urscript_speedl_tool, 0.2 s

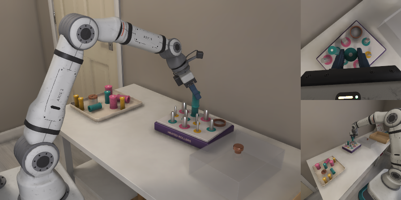R 179 498 1192, 49 87 8, 15 1 -99, 31. Camera 676, 0 40 92, 100 1 0

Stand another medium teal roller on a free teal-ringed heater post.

speedl(in_tool([0.114, 0.181, 0.094, -0.13, 0.00, 0.16]), a=5)
rq_move(195)
